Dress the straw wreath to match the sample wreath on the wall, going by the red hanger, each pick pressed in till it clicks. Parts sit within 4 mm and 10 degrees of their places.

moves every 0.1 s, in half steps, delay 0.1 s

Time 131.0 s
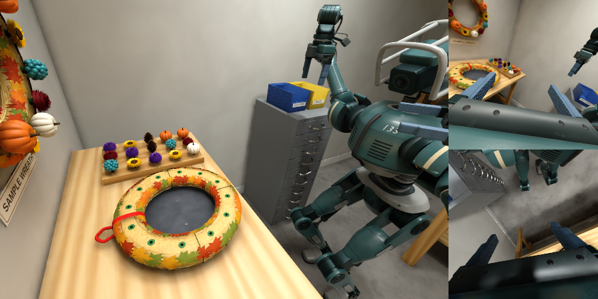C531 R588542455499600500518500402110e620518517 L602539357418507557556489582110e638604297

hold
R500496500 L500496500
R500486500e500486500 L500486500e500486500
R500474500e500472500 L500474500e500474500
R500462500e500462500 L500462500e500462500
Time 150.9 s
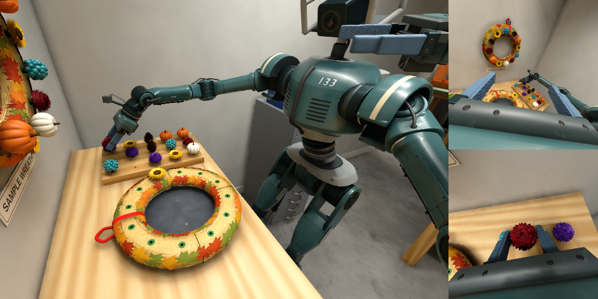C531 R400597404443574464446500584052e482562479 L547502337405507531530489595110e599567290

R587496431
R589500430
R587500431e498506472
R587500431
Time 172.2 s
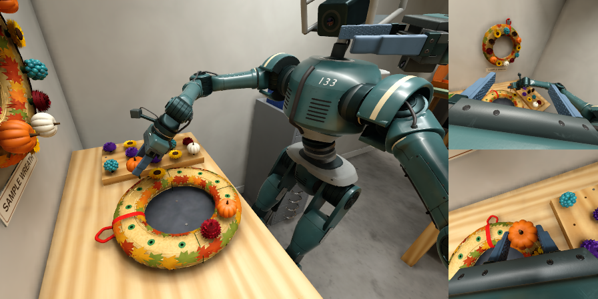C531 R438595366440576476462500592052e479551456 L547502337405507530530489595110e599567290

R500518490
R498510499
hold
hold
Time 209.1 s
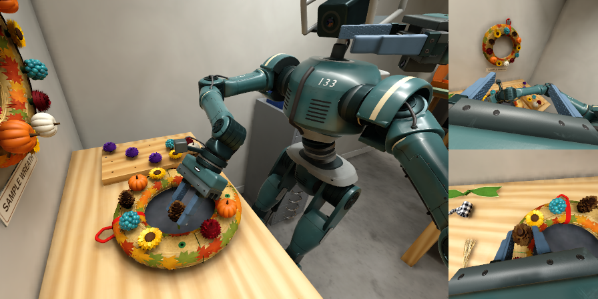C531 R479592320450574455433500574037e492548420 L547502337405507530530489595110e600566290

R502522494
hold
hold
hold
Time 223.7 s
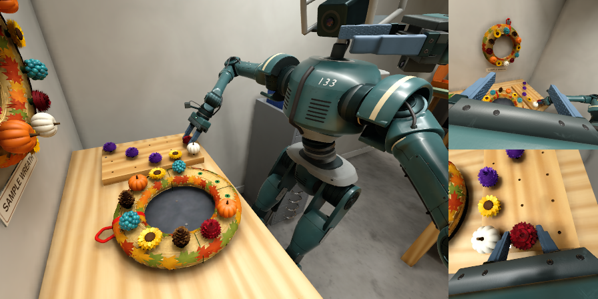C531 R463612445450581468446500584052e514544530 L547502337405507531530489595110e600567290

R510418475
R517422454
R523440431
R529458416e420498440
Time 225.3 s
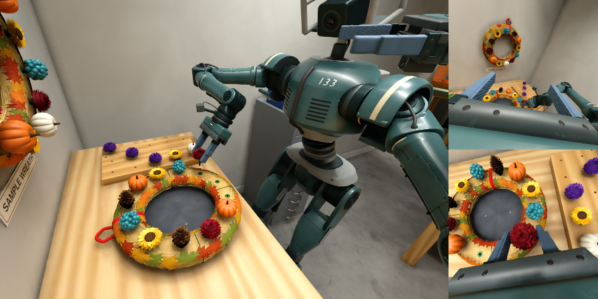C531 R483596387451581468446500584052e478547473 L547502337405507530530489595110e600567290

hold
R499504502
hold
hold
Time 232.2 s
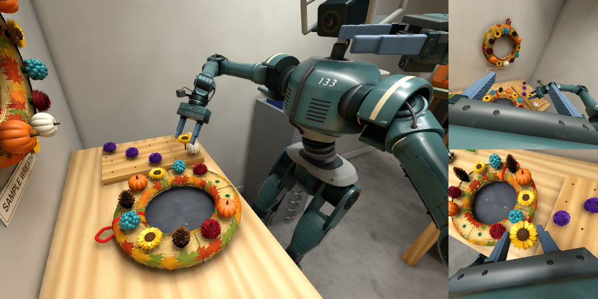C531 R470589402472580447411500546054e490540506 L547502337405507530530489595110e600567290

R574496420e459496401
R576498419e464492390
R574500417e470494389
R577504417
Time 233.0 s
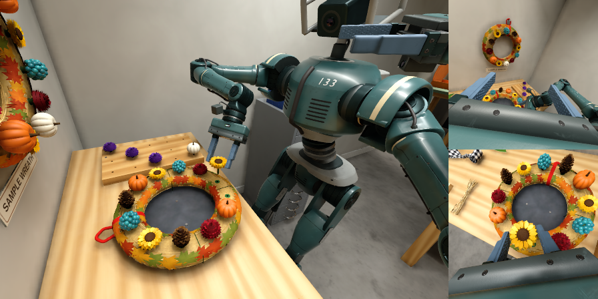C531 R501589367473580447411500546054e478541461 L547502337405507530530489595110e600566290

R527544472
R512536489
R504522498
R500510500
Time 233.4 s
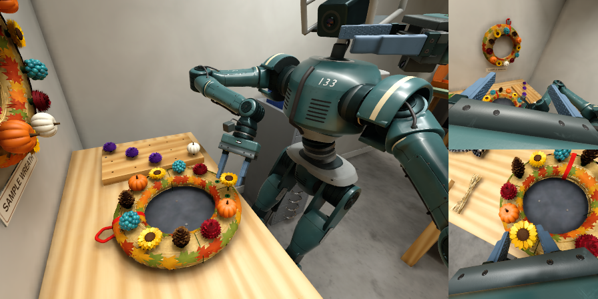C531 R508598360473580447411500546054e479545450 L547502337405507530530489595110e600566290

hold
hold
R499508502
R499518502
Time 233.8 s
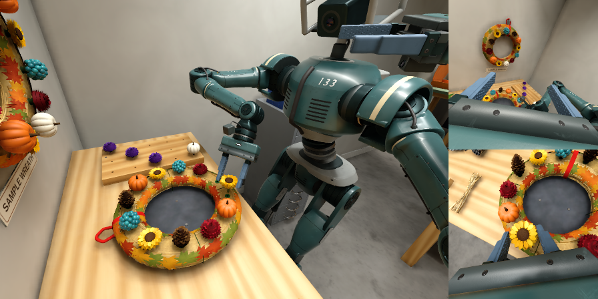C531 R508599360473580447411501546054e479546450 L547502337405507531530489595110e600566290

R499528502
R498534499
R498536499
R500538500
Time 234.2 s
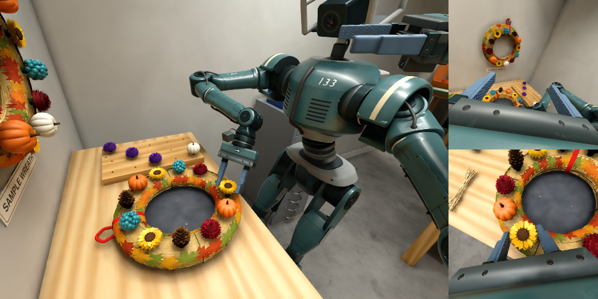C531 R508605360473580447411500546054e479550450 L547502337405507531530489595110e600567290

R502534501
R502530501
R500508500e499494497
R500496500e499484494
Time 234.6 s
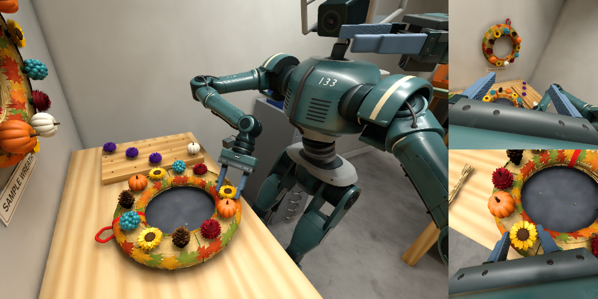C531 R508609360472579446411500546054e480554450 L547502337405507531530489595110e600566290

R500492500e499490497
hold
R500492500
hold
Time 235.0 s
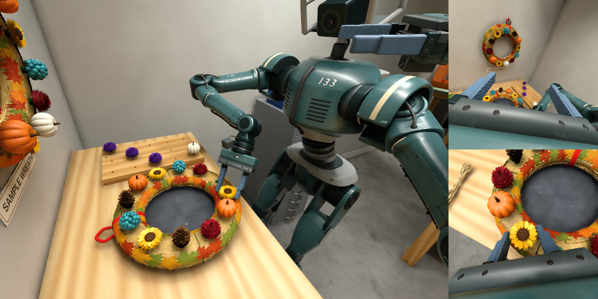C531 R508609360474581447411501545054e480552450 L547502337405507531530489595110e600567290

R500492500500502500512
hold
hold
hold
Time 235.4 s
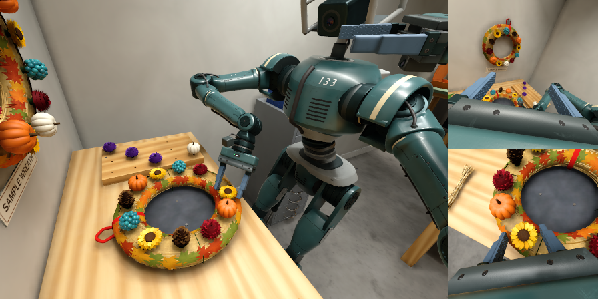C531 R508608360473581447411501546066e480552450 L547502337405507531530489595110e600566290

R501500503
R501482503
R497464505
R485460526
R471464553
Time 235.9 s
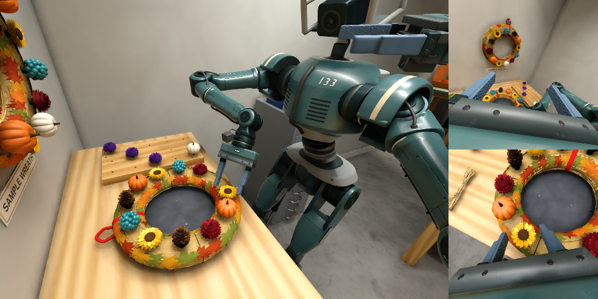C531 R508603361473581447411501546066e479550451 L547502337405507531530489595110e600567290

R459474576501502498500
R454480585501504498500e497474603
R451488588503504499500
R452492591503504499500
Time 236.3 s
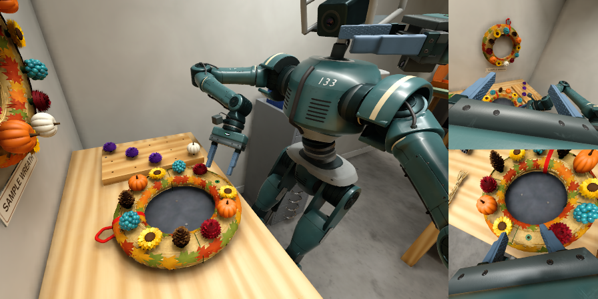C531 R499598377472581448412501548066e478545468 L547502337405507531530489595110e600567290

R452496591
R453496589500504500500e535490614
R451496588503504499500e542486612
R450496590503504499500e553492607
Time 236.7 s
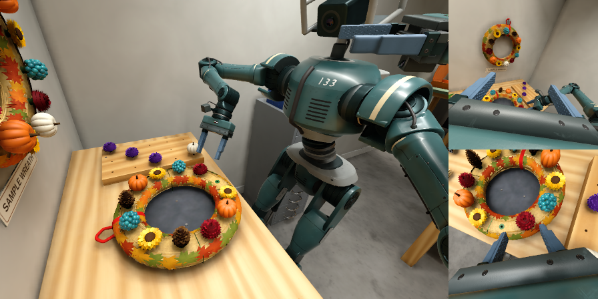C531 R489597396471581450413500550066e483542493 L547502337405507531530489595110e600567290

R453496589e561496602
R453498589501504498500e567498597
R454500585e567502583
R457506577e563504568
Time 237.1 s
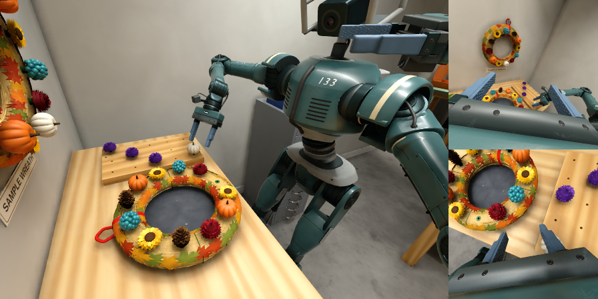C531 R479596415471582451415501552066e496541515 L547502337405507531530489595110e600567290

R464512563502502501500
R475518546
R487520525
R495516507
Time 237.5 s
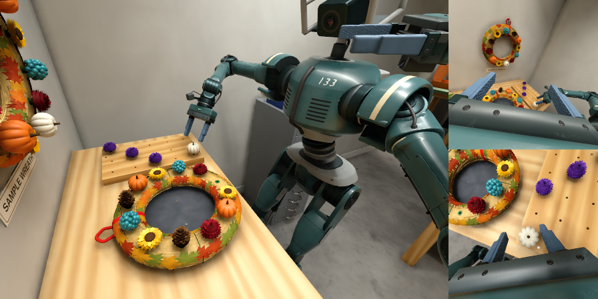C531 R472599428470582452415500553066e508542526 L547502337405507531530489595110e600567290

R500510500
R500504500
hold
hold
R498524499
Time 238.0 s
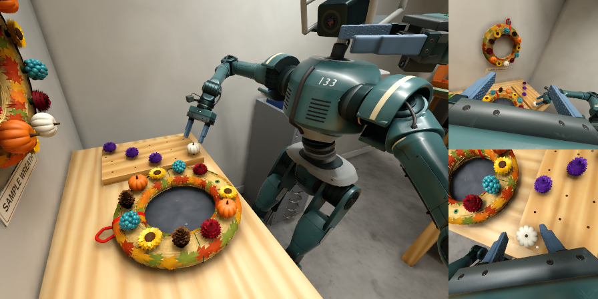C531 R472601428470582452415500553066e508542526 L547502337405507531530489595110e600567290

R498550499
R500560500
R502554501
R500536500500502500500
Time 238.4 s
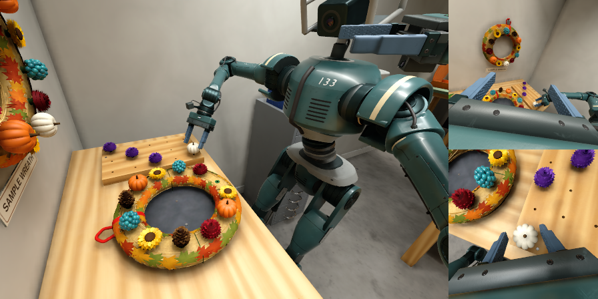C531 R472609428470582452415500553066e507544525 L547502337405507531530489595110e600567290

R500518500500502500460
R500508500500500500460
R500506500500500500460
R500504500500500500460
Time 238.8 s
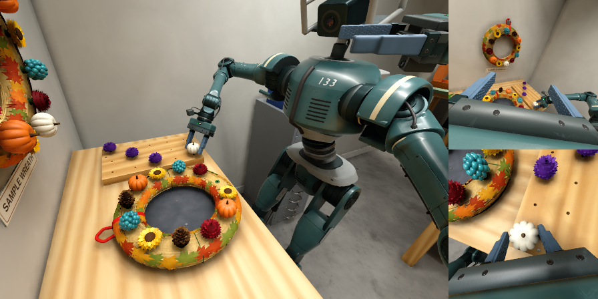C531 R472614428470582452416500554055e506545524 L547502337405507530530489595110e600567290

R500502500500500500490
R500502500501500498490
R500502500501500498490
hold
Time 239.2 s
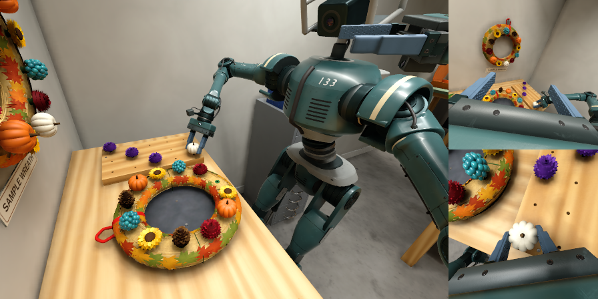C531 R472614428470583452416500554051e506545524 L547502337405507530530489595110e600567290

hold
R500486500
R501464498
R503438495
R510426485
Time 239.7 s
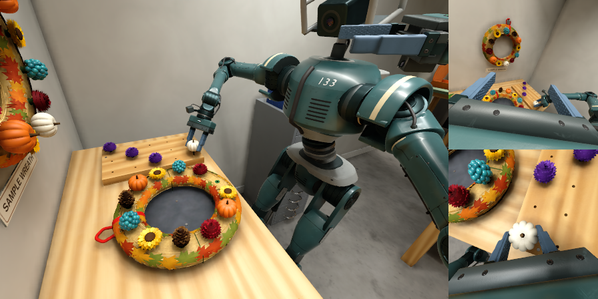C531 R472609428470583453416500554051e506544524 L547502337405507531530489595110e600567290

R521432459
R536448430e446484451 Le500498500
R545462414e429482427
R548472409e425484407
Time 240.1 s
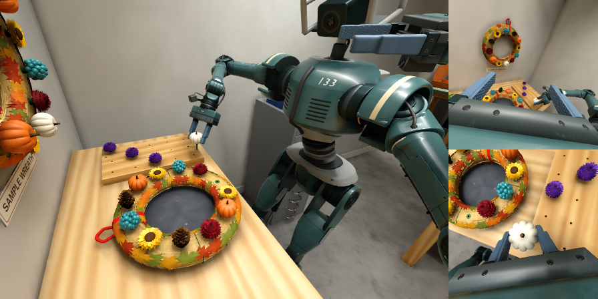C531 R477596417470583453416500554051e501542520 L547502337405507530530489595110e600567290

R549480408e429488402
R549484408e436490392
R549486408e444490384
R548488409e456492380
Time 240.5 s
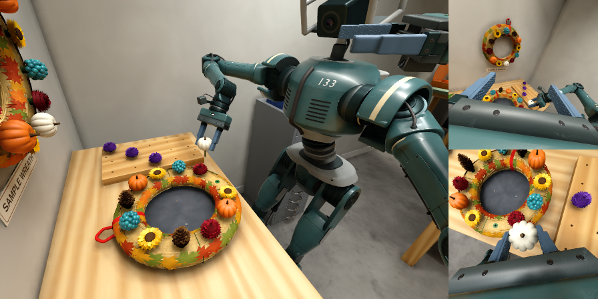C531 R488592397470583453416500554051e486539499 L547502337405507530530489595110e600566290

R546494412e469496379
R544504419e478502390
R533520438
R521532463
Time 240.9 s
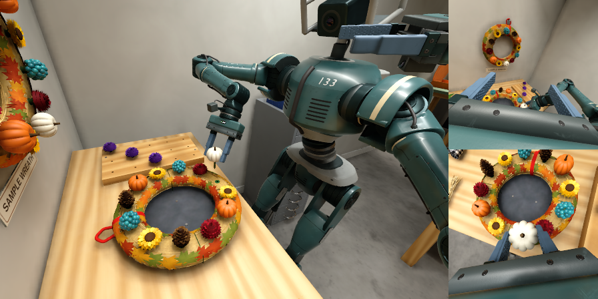C531 R497592380470583453416500554051e478538474 L547502337405507530530489595110e600567290

R509530484
R502520497
R500510500
hold
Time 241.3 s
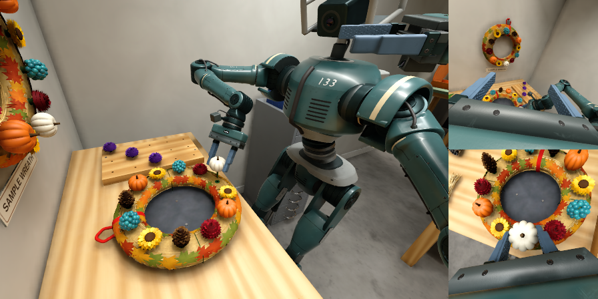C531 R499597376470583453416501554051e478542467 L547502337405507530530489595110e600566290

hold
hold
R500510500
R502520501
R502528501
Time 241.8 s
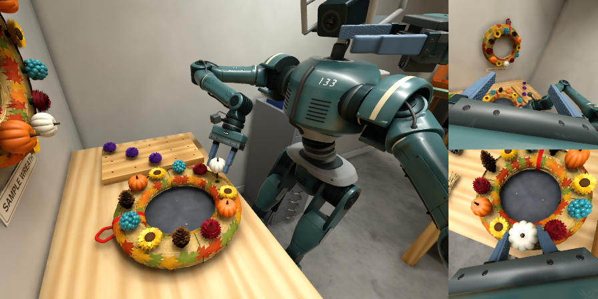C531 R499599376470583453416500554051e478542467 L547502337405507531530489595110e600567290

R500532500
R500536500
R500538500e500520500
R500536500e502516494
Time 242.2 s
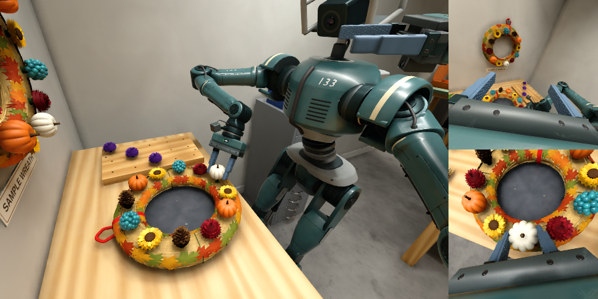C531 R499606376470583452416501554051e478547467 L547502337405507531530489595110e600567290

R500528500
R499508502500500500500
R498494503
R499492504
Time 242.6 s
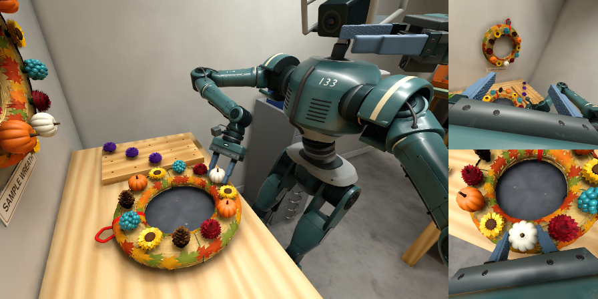C531 R499608376470582452415500553051e478549466 L547502337405507530530489595110e600567290

hold
hold
hold
R499492502500500500512
hold
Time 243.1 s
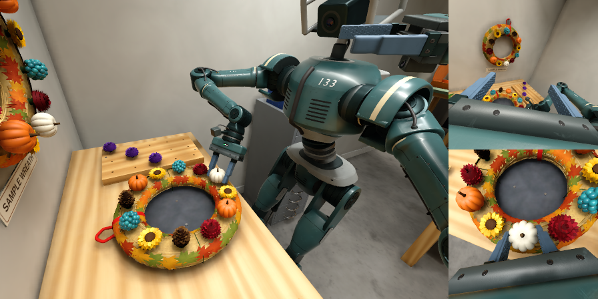C531 R499608376470583452415500553051e478549466 L547502336405507530530489595110e600566290

hold
R501498503
R500496500
R500480500
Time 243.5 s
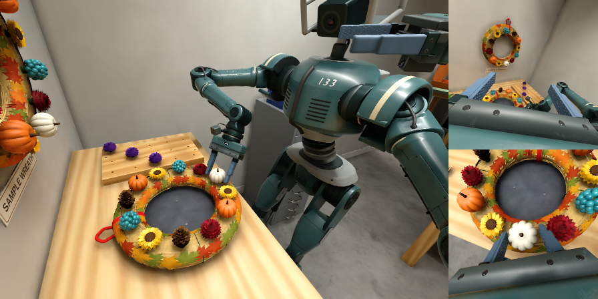C531 R499607376470583452416500554063e478548467 L547502337405507531530489595110e600566290

R499460502
R495438504e496456512
R491422506e499448519
R484410513e502442533
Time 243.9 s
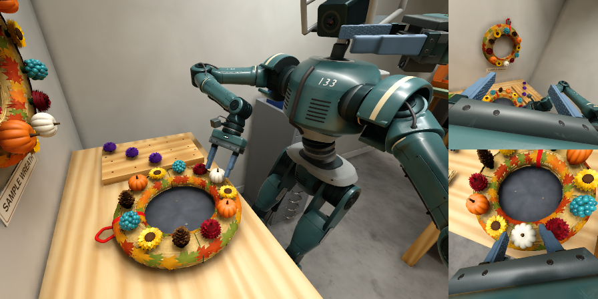C531 R499600377470583452416500553063e478543468 L547502337405507531530489595110e600567290

R474410521
R458416529
R447426539
R437442546
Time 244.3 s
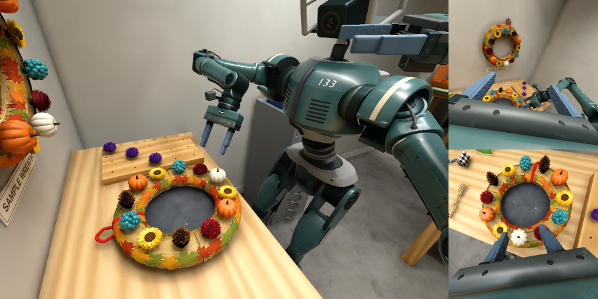C531 R493581381470582452416500554063e479532476 L547502337405507531530489595110e600566289

R429456553501500498500
R421468558e526496579
R421478558
R430488552
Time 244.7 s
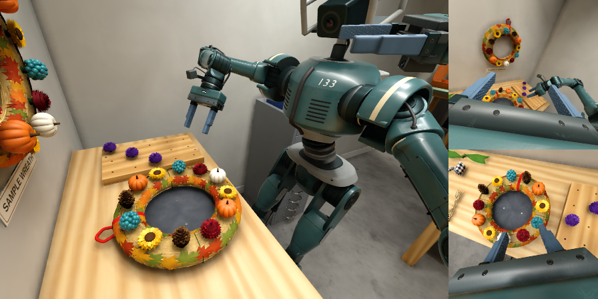C531 R478571392470583452416501554063e484530493 L547502337405507531530489595110e600566290

R441496544500500500500
R453498533
R468498522
R486498510500500500500
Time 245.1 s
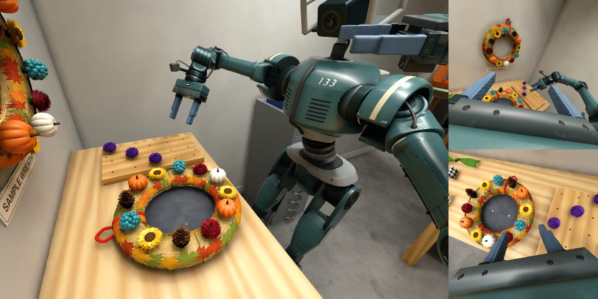C531 R465569402470583452416501554063e488532503 L547502337405507531530489595110e600567290

hold
R500500500
hold
hold
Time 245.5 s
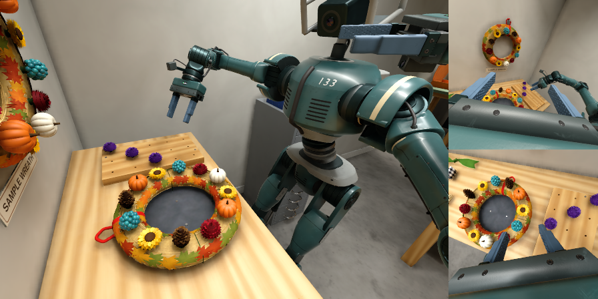C531 R464569403470583452415501553063e489533504 L547502337405507531530489595110e600567290

hold
hold
hold
hold
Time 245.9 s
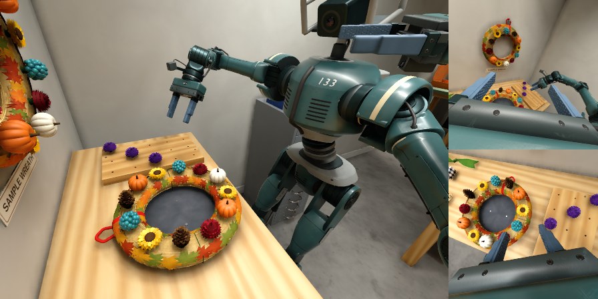C531 R464569403470583452416501554063e489533504 L547502337405507531530489595110e600567290

hold
hold
hold
hold
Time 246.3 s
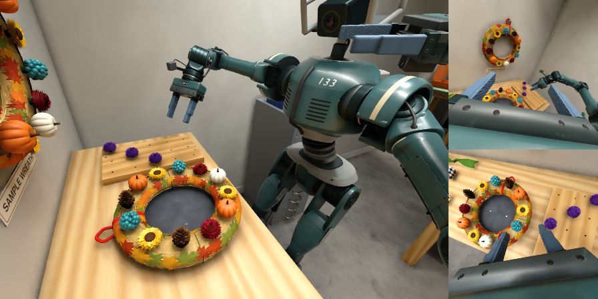C531 R464569403470583452416501554063e489533504 L547502337405507531530489595110e600567290

done
